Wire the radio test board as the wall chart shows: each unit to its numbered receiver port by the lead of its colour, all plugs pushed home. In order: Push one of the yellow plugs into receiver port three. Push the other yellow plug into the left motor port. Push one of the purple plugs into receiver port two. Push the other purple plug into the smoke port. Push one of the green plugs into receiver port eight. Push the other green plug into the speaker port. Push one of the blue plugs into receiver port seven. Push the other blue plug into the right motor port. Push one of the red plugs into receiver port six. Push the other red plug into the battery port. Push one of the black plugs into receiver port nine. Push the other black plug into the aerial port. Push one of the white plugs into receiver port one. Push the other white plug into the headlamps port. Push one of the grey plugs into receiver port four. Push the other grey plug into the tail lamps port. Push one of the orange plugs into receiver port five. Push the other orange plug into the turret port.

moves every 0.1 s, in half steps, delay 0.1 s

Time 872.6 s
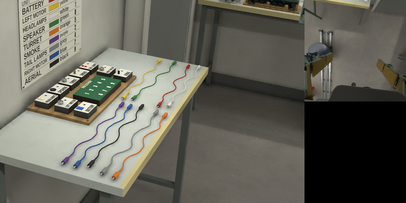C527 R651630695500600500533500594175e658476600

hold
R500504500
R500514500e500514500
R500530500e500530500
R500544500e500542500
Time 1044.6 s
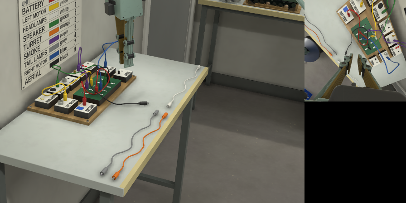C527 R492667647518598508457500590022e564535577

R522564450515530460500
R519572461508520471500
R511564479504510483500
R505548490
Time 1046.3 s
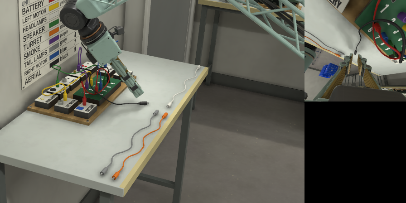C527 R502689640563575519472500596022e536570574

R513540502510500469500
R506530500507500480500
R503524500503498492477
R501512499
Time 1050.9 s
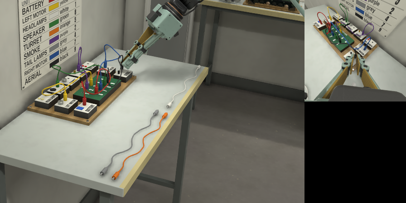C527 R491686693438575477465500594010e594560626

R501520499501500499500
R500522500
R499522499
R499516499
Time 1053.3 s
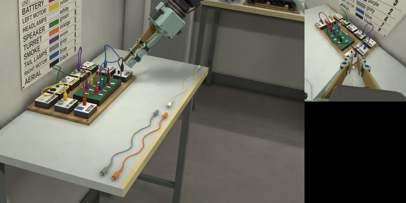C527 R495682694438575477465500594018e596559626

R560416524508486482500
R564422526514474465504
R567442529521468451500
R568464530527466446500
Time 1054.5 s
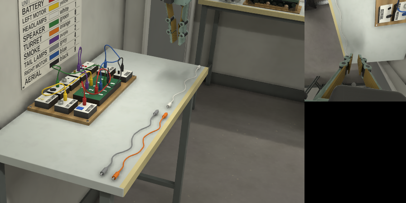C527 R540664711516594529414499551022e591533602

R553524514538476476500
R550528514532480482500
R545534513530482486500
R543546512525486488500
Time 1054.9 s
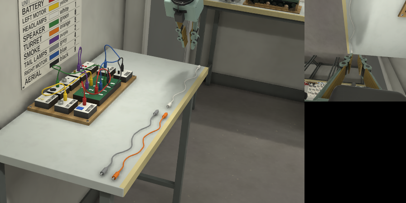C527 R552670714521583552407500537022e591528597

R538560509519488491500
R528566510
R514558504
R503538500501500499500
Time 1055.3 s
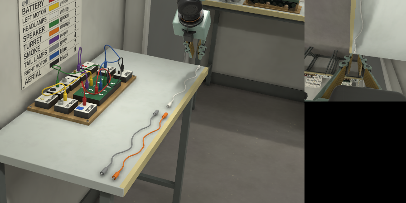C527 R557681716521577560405500532022e591530599

R501524499
R500510500
hold
hold
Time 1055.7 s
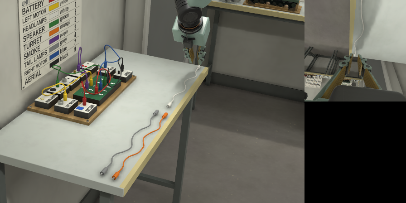C527 R558685716521577561405500532022e589534601

hold
R504502507509500498500
R509506519517500495500
R511516530527500491500
R512522537535500488500
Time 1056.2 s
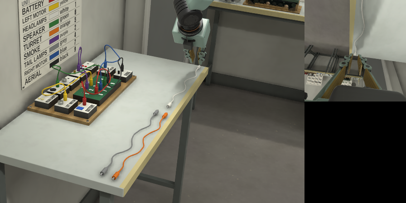C527 R558686718522573565405500532022e588535602

R512528540540500485500
R512532540543500485500
R508538533539500486500
R506538522533500489500
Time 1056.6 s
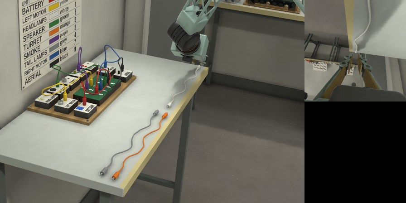C527 R562692727528550582405500533022e577553609

R502532509523500493500
R500524503513500496477
R500512500
hold
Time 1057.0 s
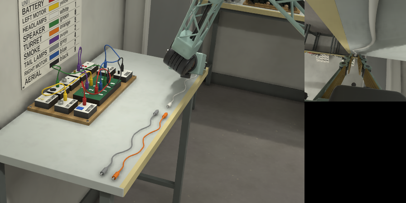C527 R562698729530538587406500533022e572563612

R500504500
hold
hold
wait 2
R500482500
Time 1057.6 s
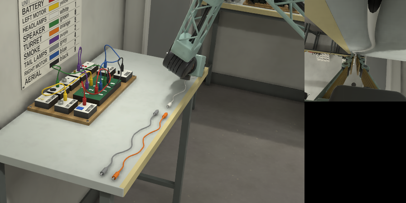C527 R562698729531537588406500533010e572563612

R496456498
R486428488497500500500
R473416476493504501500
R455418462487512504500
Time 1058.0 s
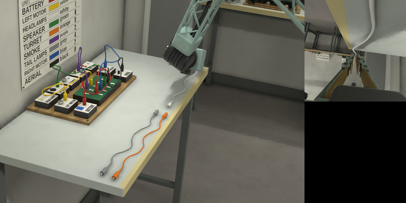C527 R560688727530538588405500532010e574552606

R437430454481522506500
R431446454478530509500
R434458457478532512500
R437466460477534513500
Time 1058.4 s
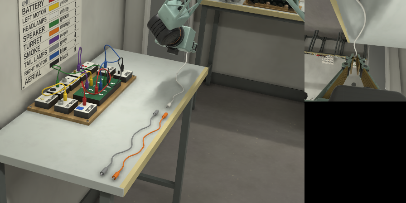C527 R548674718540550576412500547010e570545596

R434470460477538516500
R432474461476542519500
R433476459478546523500
R429480454478550526500
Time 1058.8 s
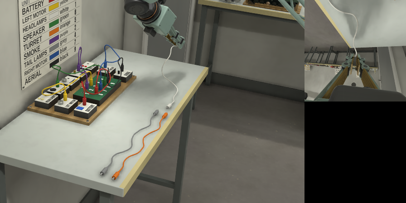C527 R534667710551567553428500570010e565551596

R426484451477554529500
R426488448479558533500
R430492447481560536500
R432494446484560539500
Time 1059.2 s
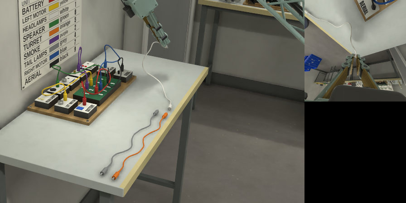C527 R519663699549584522461498592010e561565602

R435498443488560540500
R438498440491560541500
R438496438497560541500
R439498436501560543500
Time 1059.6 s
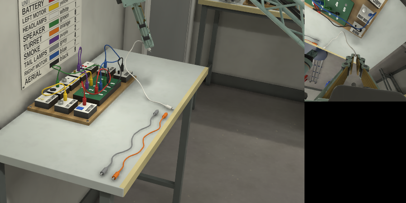C527 R507662688533594503498498600010e562565604

R438496432506560543500
R438496429511562542500
R437496425515562540500
R438500426518560535500
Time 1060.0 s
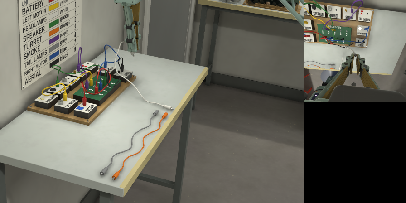C527 R492662673504600501547498588010e571540592

R441502426520554531500
R442506431520550525500
R448504437519546521500
R450506445518542514500
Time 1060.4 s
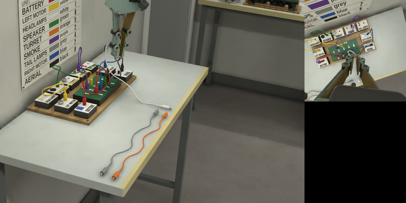C527 R480663658487598517578499563010e572526576

R453508448514540509500
R450510448514540506500
R449512449513540505500
R444516448513544502500
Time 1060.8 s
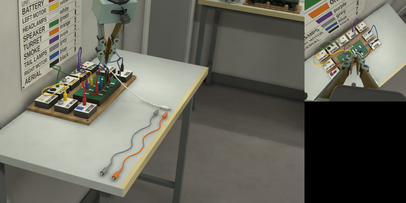C527 R470665647487594531593500537010e565526565

R442520448510548502500
R443530452508548500500
R450542459504546499500
R466550474501532499500
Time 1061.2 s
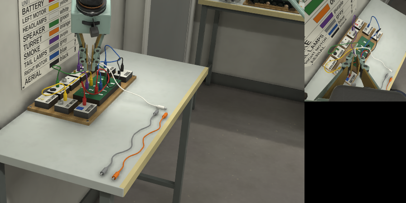C527 R458670637499592539600500503010e550537558

R486550491500514500500
R500538500
R501522499
R501510499
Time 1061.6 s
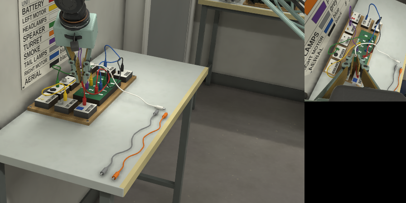C527 R455678635504592539600499493010e545543558

hold
hold
hold
hold
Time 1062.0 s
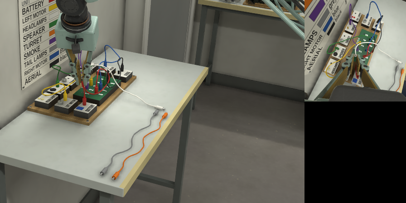C527 R455679634503592539600499493010e546543558

R500502500
R499510499
R497516500501500501500
R499520501
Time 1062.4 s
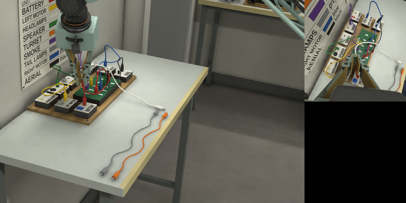C527 R455680634503592539600499493010e545544558

R500518500
R500516500
R500514500
R500514500
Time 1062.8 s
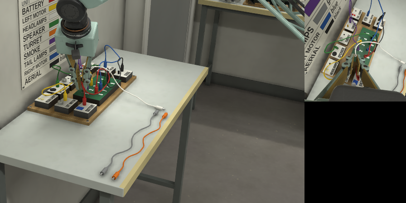C527 R455684634503592539600500493010e544545558

R500514500
R500516500
R500520500
R500522500
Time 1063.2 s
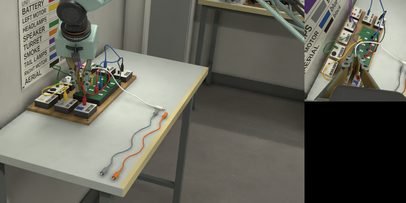C527 R455686634503592540600500493010e543546558

R500524500
hold
R500514500
R500506500
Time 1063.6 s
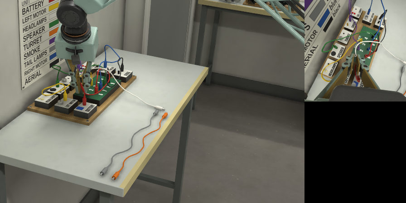C527 R455687634503591541600500493010e543547558

R500500500
R500498500
hold
hold
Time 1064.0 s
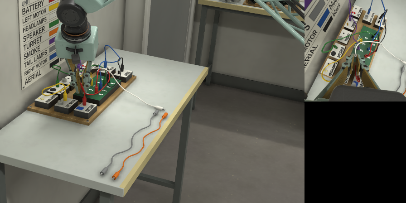C527 R455687634503592539600500493010e543546559

R500498500500500500510
R500498500500500500508
hold
hold
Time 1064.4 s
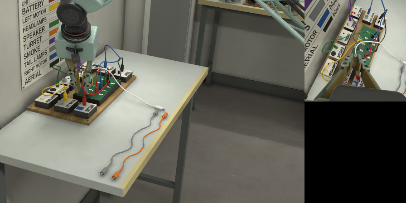C527 R455687634503592539600500493019e543546559

R500490497
R499470493
R502444487
R511422485497496500500
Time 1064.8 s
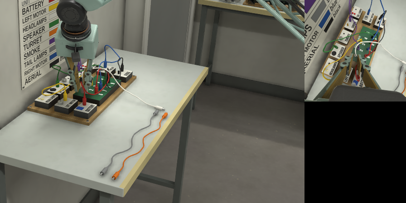C527 R455683633503592540600500493018e545543557

R530418486489484499500
R554430494479470498500
R569452505473462497504
R572472511469458496500
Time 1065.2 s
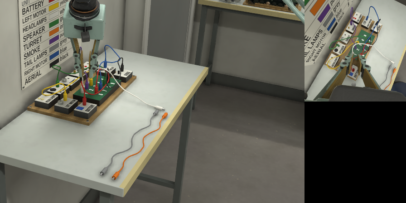C527 R463667631498595532600500508018e559528558

R572486513469456493500
R573496515469456490500
R574500516469454487500
R577502516468450483500
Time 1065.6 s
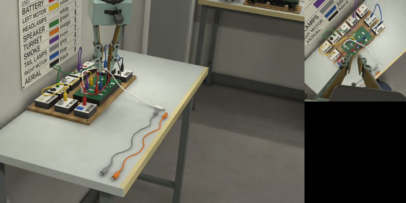C527 R476664633495599515593499536022e567524565

R580510517467448479500
R584516515469446474500
R586526514472446472500
R586538514476444471500
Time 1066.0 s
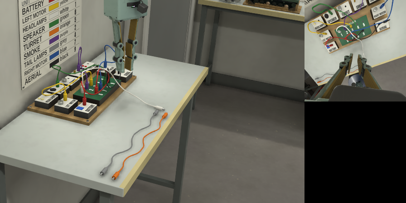C527 R495666637509599492569499572022e570530579

R580550514480452472500
R570562509486464475500
R551564505492478483500
R527558503
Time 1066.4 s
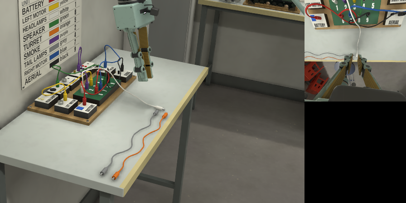C527 R510676639528595486544501590022e566540585

R513542502500496494500
R503526500
R500512500
hold
